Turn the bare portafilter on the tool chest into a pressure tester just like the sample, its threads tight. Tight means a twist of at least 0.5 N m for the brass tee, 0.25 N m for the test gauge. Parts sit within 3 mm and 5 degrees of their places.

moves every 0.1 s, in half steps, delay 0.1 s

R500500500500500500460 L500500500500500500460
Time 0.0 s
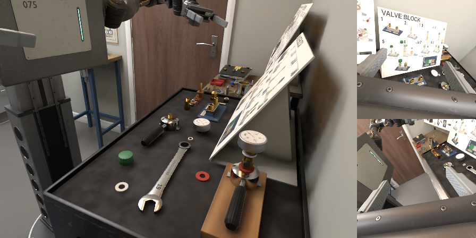C527 R432509356547526584583521448110e340523299 L532512468553524419419487443110e472488583

R504506505497500500460 L502504493500500500460
R511516514496498501460 L507510479500500503460
R525534529490496500460 L514526456501500507460
R540556545484496502460 L523542432501500512465
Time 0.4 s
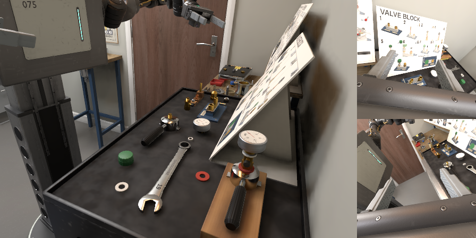C527 R434512359546529584583519448074e344524299 L533514464553525419419485443064e478491581

R553574558477494503472 L527554408503500513500
R560586567472494504500 L526558394503500513500
R562590573471494502500 L519558384505502514500
R561592575471494502500 L512556379507502512500e616604356
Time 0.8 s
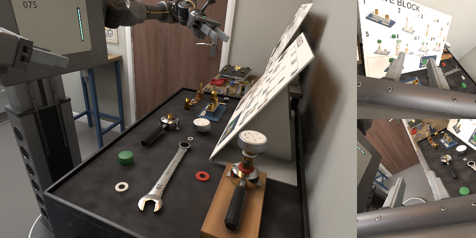C527 R446528372542543580585512449046e364529298 L538525444550531419421479443044e504515562

R559592573471494502500 L501552375510504510500
R560592570470494503500 L495552372512504509500
R558588569472494504500 L489550372512504509500
R555578564474494502500e606496532 L486548371513506507500
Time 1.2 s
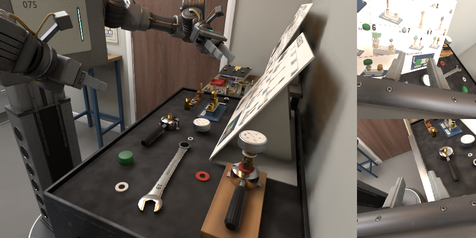C527 R457546386537559572588504452046e388534303 L538535420545540420420478444044e520528533

R543564552480496503500e582490527 L479544369515506506500
R530544535484498502500 L471542368515506503500
R515524519 L464538369516506501500
R505510506 L459536369517508499500
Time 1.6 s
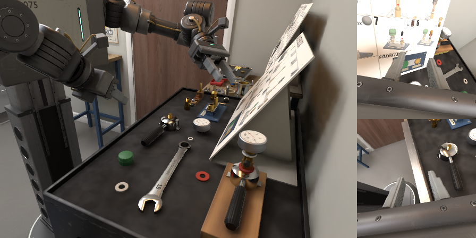C527 R464556394534567566589500454046e401533308 L533544394540549423418481445044e526531502

R500502500499500498500 L459532372518508496500
L457530376519508495500
R500498500500500500500 L454530379518508494500
L452526383518506491500
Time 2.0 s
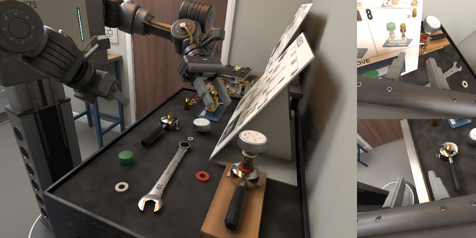C527 R464556394534567566589500454046e401533308 L525550369537557427415490449044e524529473

R500500500 L456534395515506491500
L466542410513504490500
L481558436508504494500
L495566458
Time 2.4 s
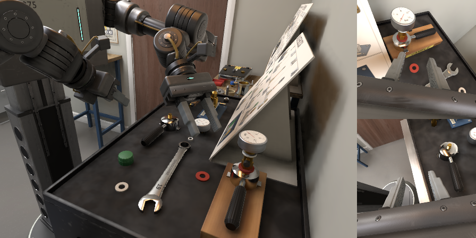C527 R464556394534567566589500454046e401533308 L517558350538562431413500451044e516529455

L507562479
L510546490
L508526497
hold
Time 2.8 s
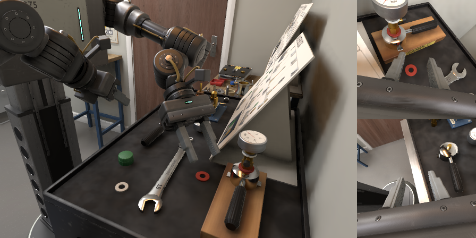C527 R464556394534567566589500454046e401533308 L518567347538562431413500452044e515534455

hold
hold
hold
L500504500
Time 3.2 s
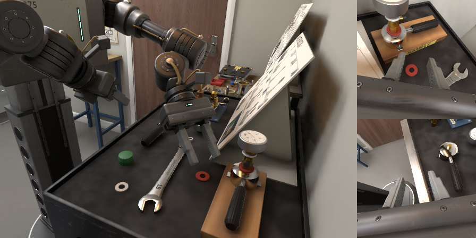C527 R464556394534567566589500454046e401533308 L519568347538562431413500451044e515534455

L500508500
L498512501
L500512503
L500512503
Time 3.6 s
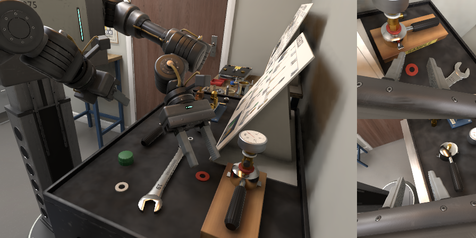C527 R464556394534567566589500454046e401533308 L518570347538562431413500452044e515535456

L501512502
L500512500
L498512501
L498512501
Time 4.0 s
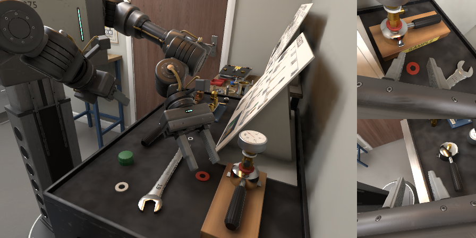C527 R464556394534567566589500454046e401533308 L519572347538562431413500451044e515537456

L498512501
L501512502
L501512502
L501512502
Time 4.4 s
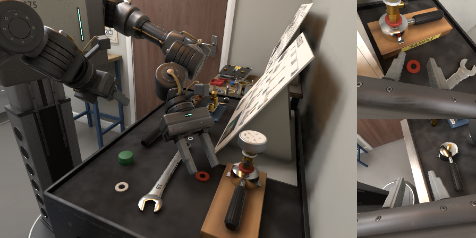C527 R464556394534567566589500454046e401533308 L519574348538562431413500451044e515538457

L500512500
L500514500
L500514500
L498514501
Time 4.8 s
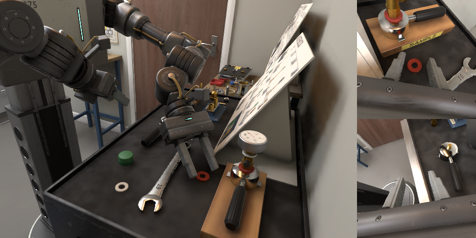C527 R464556394534567566589500454046e401533308 L519577348538562431413500452044e514539457

L498512501
L500512500
L501512502
L500500500
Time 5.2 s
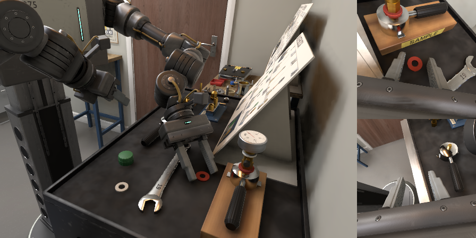C527 R464556394534567566589500454046e401533308 L518578348538561431413500452044e514540458

hold
hold
hold
hold
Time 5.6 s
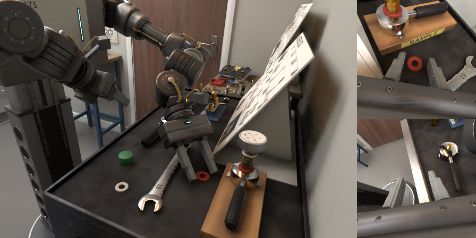C527 R464556394534567566589500454046e401533308 L518578348538561431413500451044e514540458

hold
hold
L501498502500500500480
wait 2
L500500500
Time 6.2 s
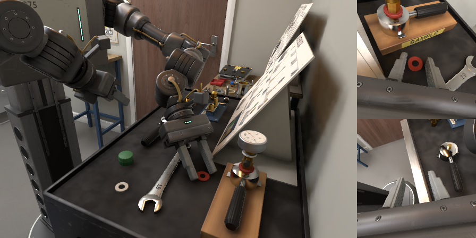C527 R464556394534567566589500454046e401533308 L519578348538561431413500451028e514540458

hold
L500492500
L498480504502500499495
L497458515
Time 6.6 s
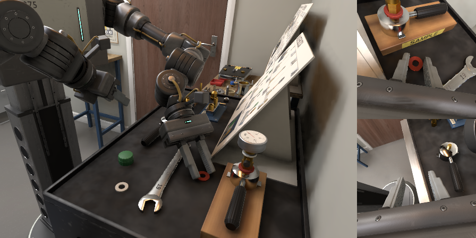C527 R464556394534567566589500454046e401533308 L519577348538562431413500452028e515539458

L490440533
L485434559501506502500
L478440583504516502500
L474460604507530502500
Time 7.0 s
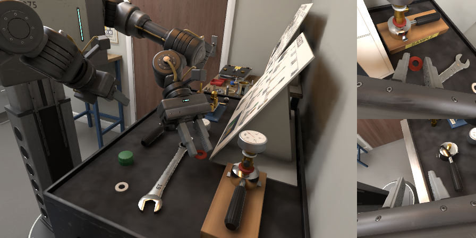C527 R464556394534567566589500454046e401533308 L516565358535562430410500455028e519535463

L468480616510540503500
L463494622510548503500
L460498625508552504500
L460500625502554503500
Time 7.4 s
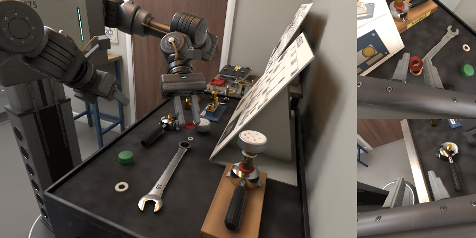C527 R464556394534567566589500454046e401533308 L509562381513566426401501483028e525533485

L460500625498554504500
L461498619494552502500
L463496609491548502500
L472498585491538502500
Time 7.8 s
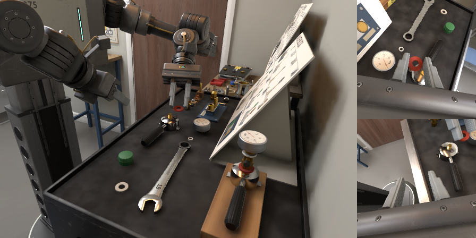C527 R464556394534567566589500454046e401533308 L502562404487564424401500516028e524535513

L481500558494526502500
L489508529496514501500
L496514508
L498516501
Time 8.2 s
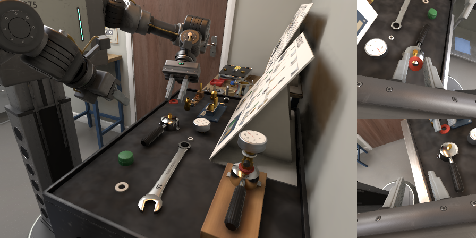C527 R464556394534567566589500454046e401533308 L499563412478561424404500528028e522536523

L500514500
hold
L500506500
hold
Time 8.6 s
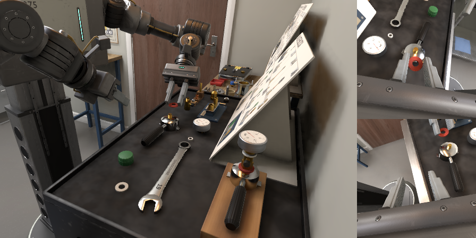C527 R464556394534567566589500454046e401533308 L499565412478561424404500528028e521537524

hold
hold
L497500492
L494500482
L491500466
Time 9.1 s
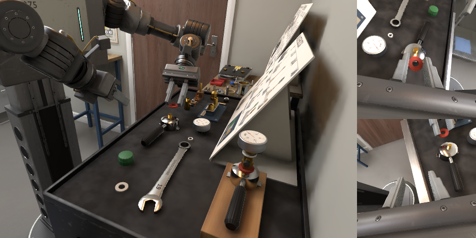C527 R464556394534567566589500454046e401533308 L499565411478561424404500528028e521537522

L491500456
L492500461
L492500471
L496502485
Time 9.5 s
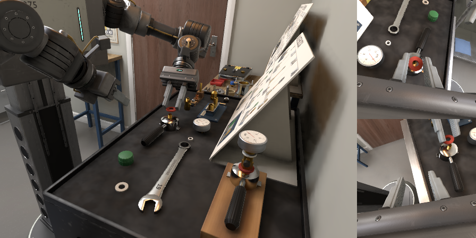C527 R464556394534567566589500454046e401533308 L497566403478561424404500528028e523539514

L499506496
L500506500
L498506501
L500506500
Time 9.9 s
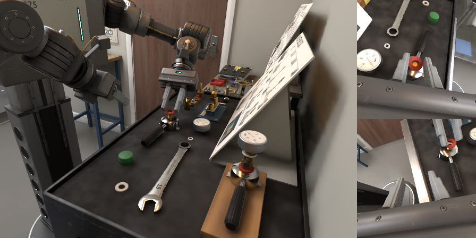C527 R464556394534567566589500454046e401533308 L497566402478561424404500528028e522540513

L500506500
L500506500
L498508501
L498510501
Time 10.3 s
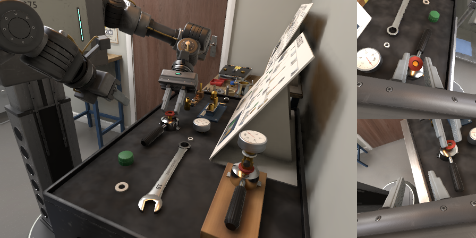C527 R464556394534567566589500454046e401533308 L497568402478561424404500528028e522541513

L500512500
L500512500
L500512500
hold
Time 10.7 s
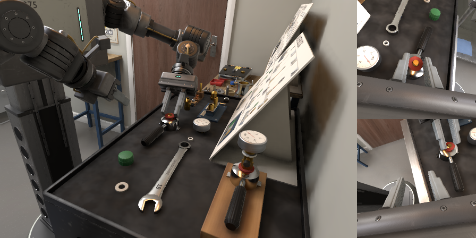C527 R464556394534567566589500454046e401533308 L497570402478561424404500528028e521542514

hold
hold
L500500500500500500515
L500500500500500500512
hold
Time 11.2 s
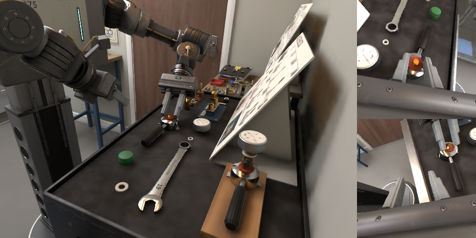C527 R464556394534567566589500454046e401533308 L497571402478561424404500528029e521542514

hold
L500494500
L500486500
L502476506505496504500
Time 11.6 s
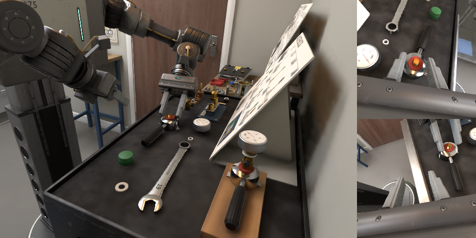C527 R464556394534567566589500454046e401533308 L497570402478561424404500528040e522542514

L507468515516488511500
L512470529530474519503
L517482545546460527500
L523494558557448531500e529394472
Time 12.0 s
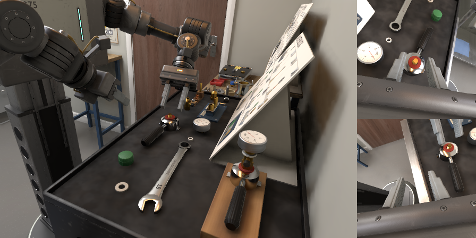C527 R464556394534567566589500454046e401533308 L499565406481569431402488516043e525532510

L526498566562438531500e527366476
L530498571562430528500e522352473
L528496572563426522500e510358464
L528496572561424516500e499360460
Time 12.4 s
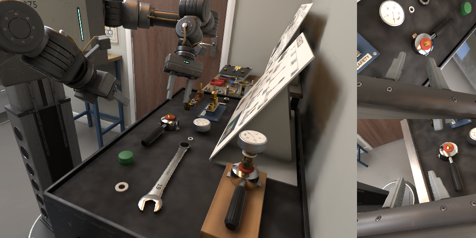C527 R464556394534567566589500454046e401533308 L504564419489589456410472467043e529506505

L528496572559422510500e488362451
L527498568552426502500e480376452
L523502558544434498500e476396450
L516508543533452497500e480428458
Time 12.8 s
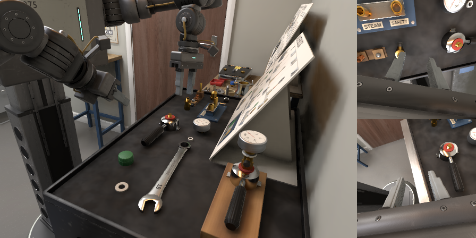C527 R464556394534567566589500454046e401533308 L509564432498599488441489420043e526482497

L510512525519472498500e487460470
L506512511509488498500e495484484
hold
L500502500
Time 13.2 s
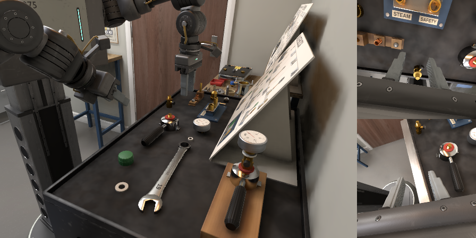C527 R464556394534567566589500454046e401533308 L511566437500600500457500410043e525477493

hold
hold
L482500504500504500500e495486496
L464500505500510500500e491474492
L437500511500516500500e489474486
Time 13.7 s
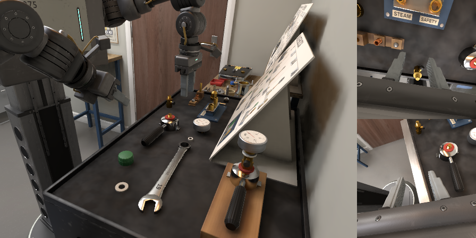C527 R464556394534567566589500454046e401533308 L509566437500600500456500410043e524475492

L424502513500518500500e492486481
L435516510500516500500e500502477
L459532506501510502500
L482550504
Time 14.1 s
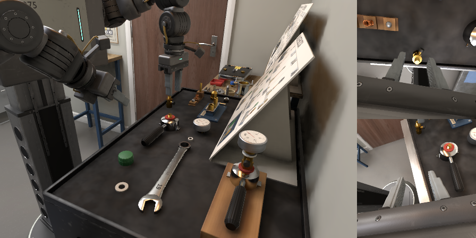C527 R464556394534567566589500454046e401533308 L497568439501600500446500416043e523474487

L494558502
L498550501
L500532500500500500467
L500514500
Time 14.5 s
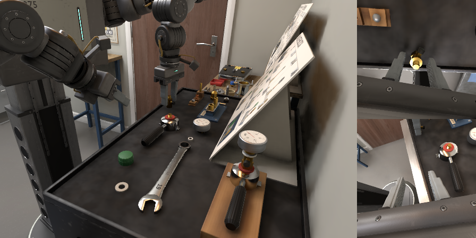C527 R464556394534567566589500454046e401533308 L495578439500600501445500416043e525482484

hold
hold
hold
hold
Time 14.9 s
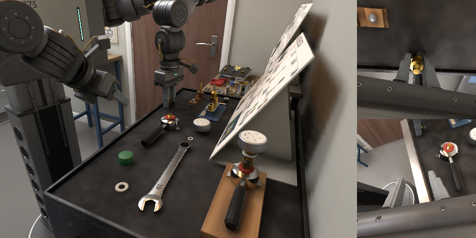C527 R464556394534567566589500454046e401533308 L495579439500600501445500416021e525482484

R502500499
R511496489 L500492500
R524492476 L500480500500502500500
R547484453500502500500e500468490 L499456493499508498500
R565480437e504452489 L500436480500520500500
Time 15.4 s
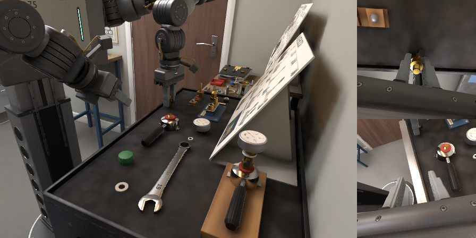C527 R467555391534567566589500454046e401531307 L496576439500600501445500417021e525479485

R574486432e512460496 L502426453500542500500
R571502445500502500500e522478506 L505432428500566500500
R555526473 L504448408500584500500e469458438
R538542496 L507462398500594500500e468468426
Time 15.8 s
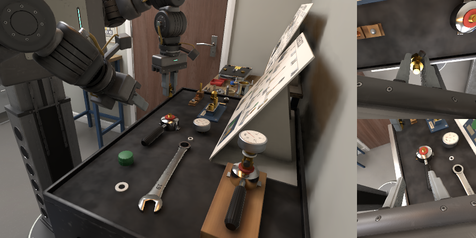C527 R481554379535567566588501453046e405525308 L496563429500600500421500439021e520470478

R520542510 L507478398500596500500e469480421
R509532511 L504490408500590500500e469492425
R503516508 L502498428499570498500e475496441
R501506504 L502500450499548498500
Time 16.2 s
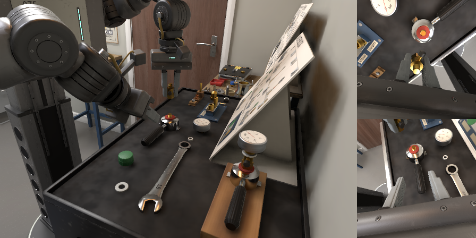C527 R485561380535567566588500453046e407529310 L497559410500600501400500496021e514467464

L503506475498526501500
L501512492498510501500
L500512500
L500508503
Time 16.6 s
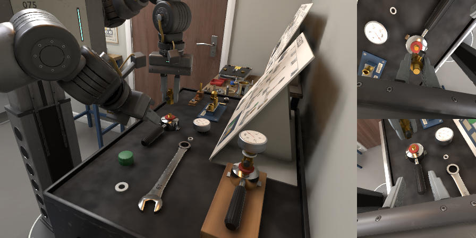C527 R485561381535567566588500452046e407529310 L498561405500600500401500513021e513468461

hold
hold
hold
hold
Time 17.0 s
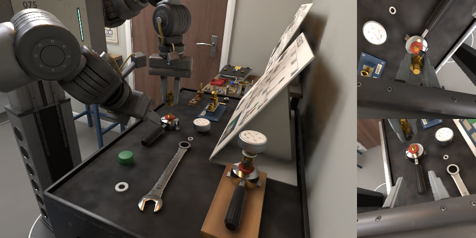C527 R485561381535567565588500452046e407529310 L498562406500600500401500512021e513468461

R502512503 L500506497
R503526508 L499514493
R505546514 L500522490
R508556514 L501526492
R506558511 L502522496
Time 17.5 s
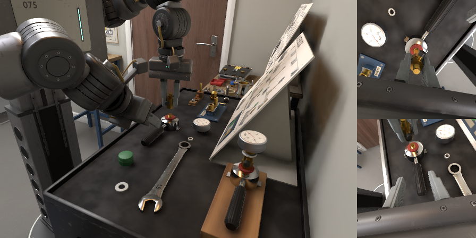C527 R486567382535567566588500452046e407534312 L498565404500600500401500512021e513471459

R502552506 L500514500
R500538503 L500506500
R498526501
hold
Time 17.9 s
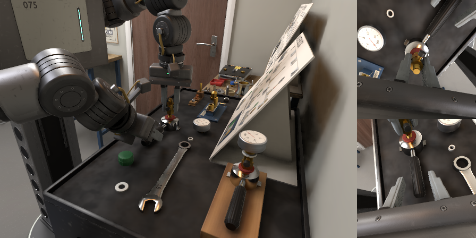C527 R487577383535567566588500453046e407538313 L498567404500600500401500512021e514473458

hold
R500500500
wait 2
L498502501
L498506501
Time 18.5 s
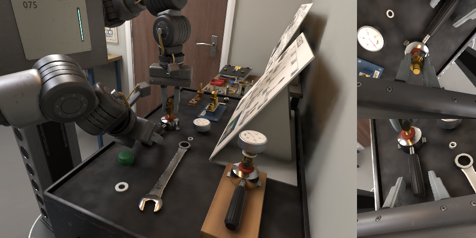C527 R486578383535567565588500452046e407539313 L498567404500600500401500512021e514473458

L500510500
L500512500
L499512498
L500500500500500500500
